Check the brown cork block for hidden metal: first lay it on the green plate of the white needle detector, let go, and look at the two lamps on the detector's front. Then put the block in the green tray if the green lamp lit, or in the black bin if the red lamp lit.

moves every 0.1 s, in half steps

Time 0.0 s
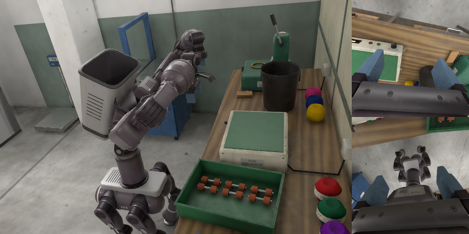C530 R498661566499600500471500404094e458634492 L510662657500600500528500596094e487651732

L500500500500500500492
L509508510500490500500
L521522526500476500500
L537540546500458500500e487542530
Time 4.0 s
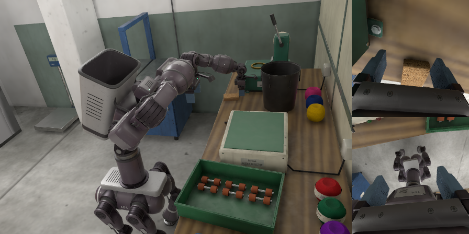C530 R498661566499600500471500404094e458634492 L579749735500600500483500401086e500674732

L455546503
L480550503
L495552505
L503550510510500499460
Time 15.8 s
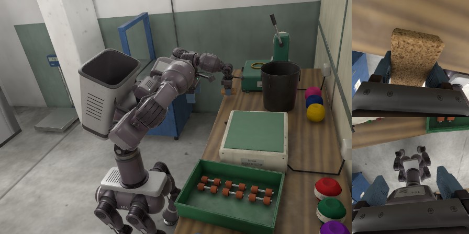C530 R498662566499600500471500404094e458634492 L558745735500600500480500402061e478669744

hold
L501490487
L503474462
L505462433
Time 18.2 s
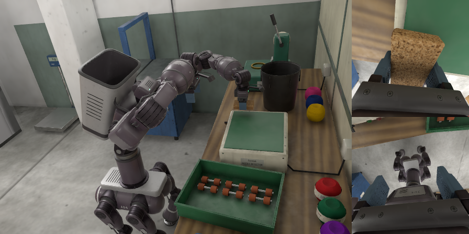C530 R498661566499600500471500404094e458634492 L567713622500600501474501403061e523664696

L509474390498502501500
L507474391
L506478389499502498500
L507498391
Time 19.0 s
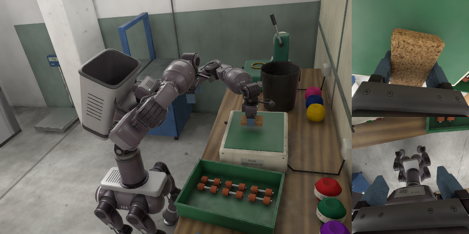C530 R499662566499600500471500404094e458634492 L570717582500600501472501404061e532669660

L500552494e503518495
L499534498
L500516500
hold
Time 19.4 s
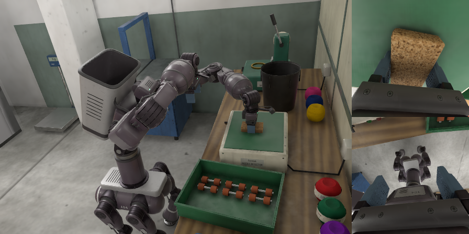C530 R498661566499600500471500404094e458634492 L570725581500600500472500404061e532671659

hold
hold
L501502502500500500533
hold
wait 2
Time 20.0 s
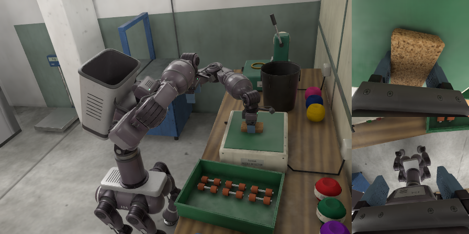C530 R498662566499600500471500404094e458634492 L570725582500600500472500404062e533671659

hold
hold
hold
hold
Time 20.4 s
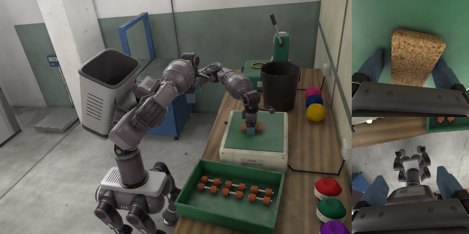C530 R498661566499600500471500404094e458634492 L570725582500600500472500404094e533671659

L502496499
L504476499
L507452496
L515438494
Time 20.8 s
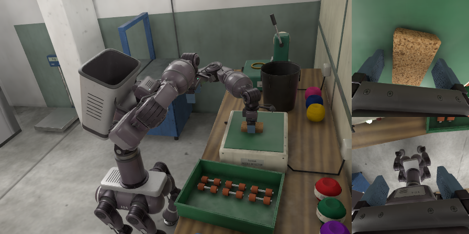C530 R498661566499600500471500404094e458634492 L571720581500600500472500404094e532670658

L521444493
L517466495
hold
hold
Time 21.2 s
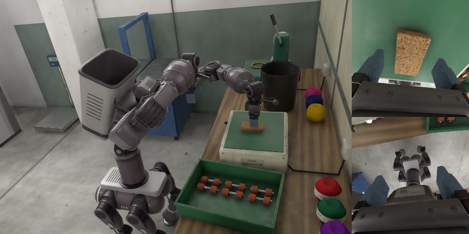C530 R498662566499600500471500404094e458634492 L574713581500600500472500404094e531667656

hold
hold
hold
R520514505 L499482511
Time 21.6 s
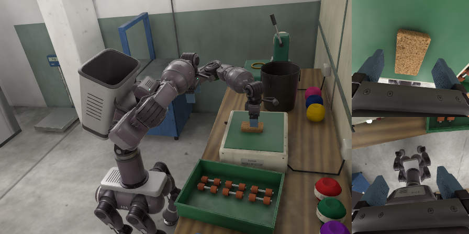C530 R498661566499600500471500404094e458634492 L574713581500600500472500404094e531667656

R542528510 L492464527
R566544516 L485454555
R580552521 L476466583
R590558522e556526539 L472476600
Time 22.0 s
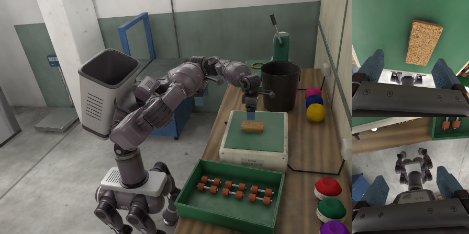C530 R510669569499600500471500404094e466638496 L571705590501600500472500404094e530663667

R593560523e552526540 L470486607
R592560522e552530542 L470488607
R590560522e553534544 L470488607
R590562522e551536547 L470492607e462492601
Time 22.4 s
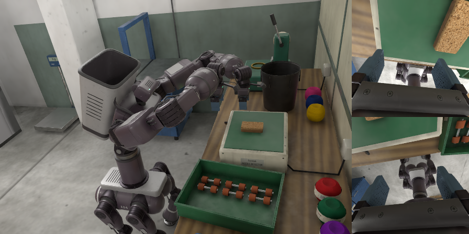C530 R528681573499600500471500404094e477644505 L564702612501600500472500404094e525661688

R593562523 L470494607
R591558524 L468490607
R590560522 L469490603
R590564522 L477494587
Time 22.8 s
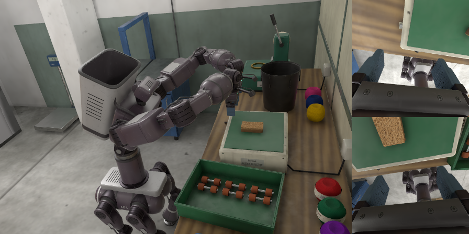C530 R547693578499600500471499404094e487652516 L558700633501600500472500404094e515660708

R588570521 L484498564
R579574519 L491498535
R566576514
R544570509
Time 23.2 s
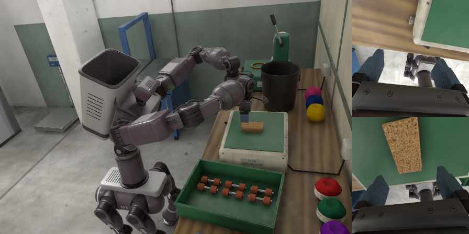C530 R563708582499600500472499404094e495664529 L555700642500600500472500404094e511661715

R524558504
R509532502
R502512501 L498498501
hold
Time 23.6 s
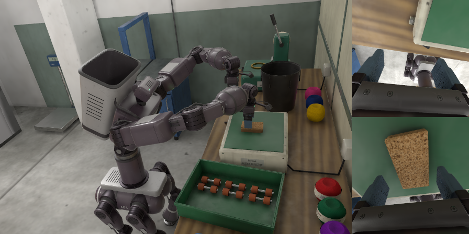C530 R566715583500600500472500404094e497668531 L556700642500600500472500404094e511661715

hold
hold
R514516490
R525532483500502500476
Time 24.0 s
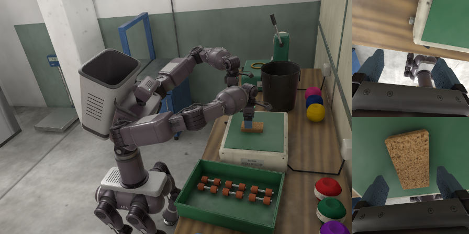C530 R567716582500600500472500404094e497669531 L555700642500600500472500404094e511661715

R523546484
R513542493
R503522497e500504500
R500506500
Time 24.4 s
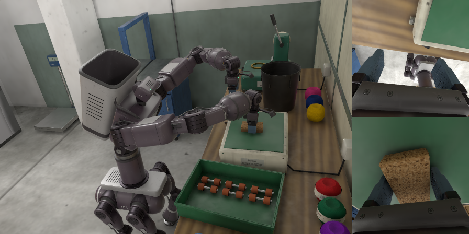C530 R570724580499600500471500404070e498673532 L556700642500600500472500404094e511661715

hold
R500502500500500500460
R502502499500500500460
R500500500500500500490
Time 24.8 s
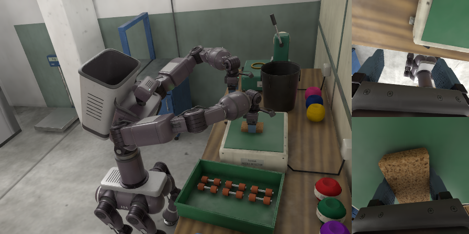C530 R570724580500600500471500404061e498673532 L555700642500600500472500404094e511661715

R500500500500500500490
R500498500500500500490
R500482500
R500462500
R500444500
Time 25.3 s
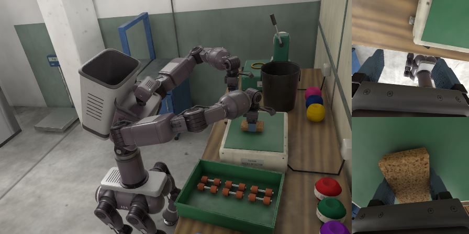C530 R570721580500600500471500404061e498671533 L556700642500600500472500404094e511661715

R500442500
R500462500
hold
hold
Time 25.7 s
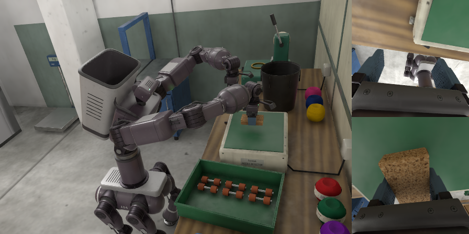C530 R570713580500600500471500404061e497668534 L555700642500600500472500404094e511661715

hold
hold
R487492474
R477486444
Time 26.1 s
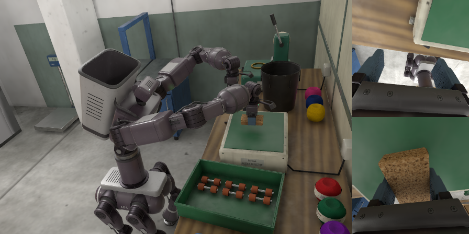C530 R569712579500600500471499404061e497667532 L556700642500600500472500404094e511661715

R465492412502502499500
R458504401 L499500498
R454514396500502500500e456490394
R456514394498504501500
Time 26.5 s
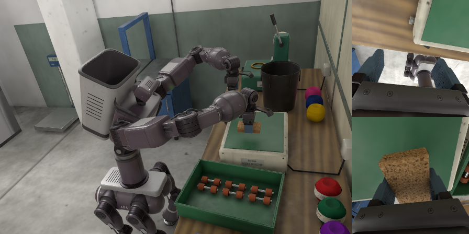C530 R561713560500600500470500405061e490665511 L556700642500600500472500404094e511661715

R454516394
R454518394
R456518394500502500500
R456516394500504500500e441500422
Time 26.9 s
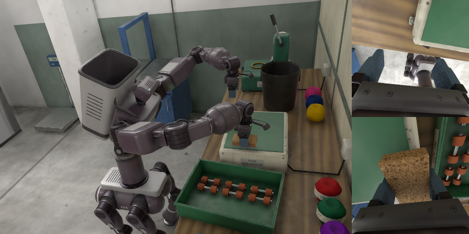C530 R552716539500600500468500405061e479665493 L556700642500600500472500404094e511661715

R454516394e438500429
R454516394e435502434
R456516394500502500500
R456518394501504502500
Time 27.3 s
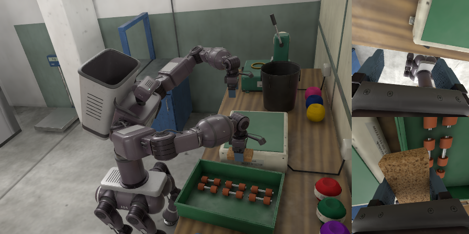C530 R543719517501600500466500406061e465666479 L555700642500600500472500404094e511661715

R456518394
R454518394498502501500
R454518396498502501500e433504457
R455526398500504500500e439504464
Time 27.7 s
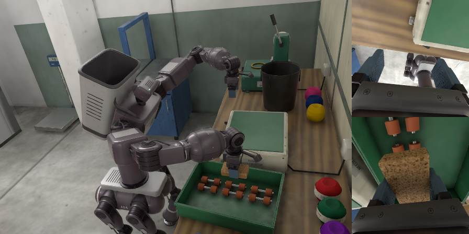C530 R533723496500600500465500406061e452668468 L555700642500600500472500404094e511661715

R458542403
R463560413
R470580431498502501500
R481594451
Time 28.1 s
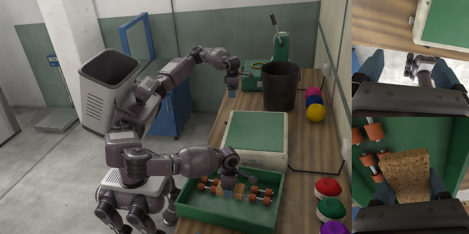C530 R526732480500600501463501407061e442672463 L555700642500600500472500404094e511661715

R489596474500502500500
R495586487500502500500e510524499
R499566496e513518503
R500546500
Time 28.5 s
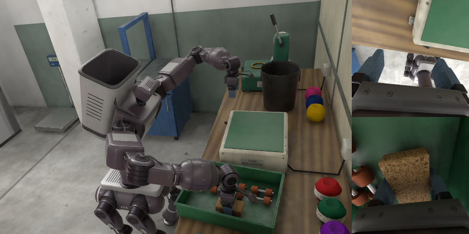C530 R524751474500600500462500408061e444677462 L556700642500600500472500404094e511661715

R500526500
hold
hold
hold
R501502502500500500517
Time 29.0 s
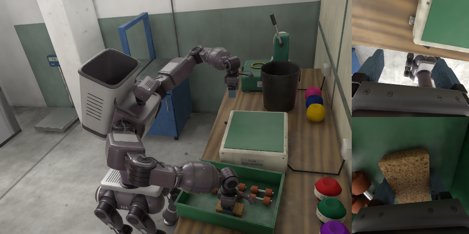C530 R524755474500600500462500408061e444679462 L556700642500600500472500404094e511661715

hold
hold
hold
hold
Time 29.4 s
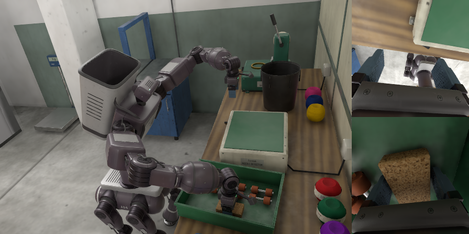C530 R524756474500600500462500408078e445679462 L556700642500600500472500404094e511661715

hold
R500486500
R500464500
R498432501500500500516
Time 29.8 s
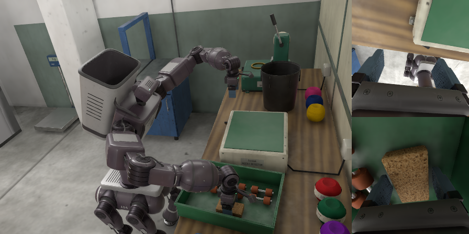C530 R524751474500600500462500408078e444678462 L556700642500600500472500404094e511661715

R496406501
R493392504
R486392508500500500500e473458499
R473396517e464458497
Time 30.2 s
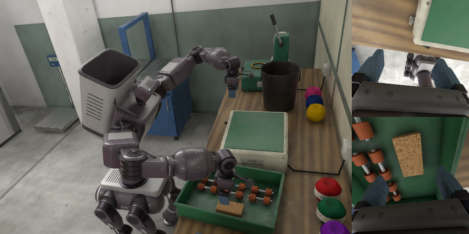C530 R522730476500600500462500408094e439671462 L556700642500600500472500404094e511661715

R457402526e453464494
R450420531e450474492
R452442529e457478495
R465468524e472486497
